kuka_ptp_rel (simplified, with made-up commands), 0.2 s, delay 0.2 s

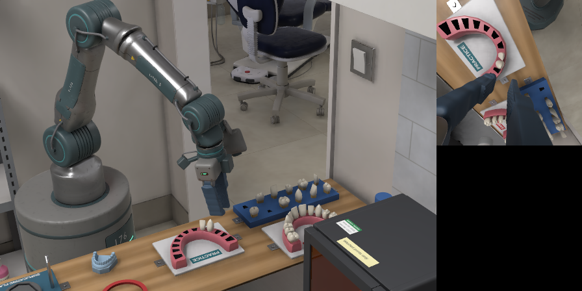R joints 14 18 103 7 54 -24, 554 -105 83, 11 7 -99, -11 99 6, 27. Torso joints 109. Camera 1175 -1347 958, -40 80 -46, 90 43 -4

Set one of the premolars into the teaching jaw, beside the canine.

PTP_REL {A1 -5.65, A2 0.99, A3 0.02, A4 -3.29, A5 -7.02, A6 0.17}
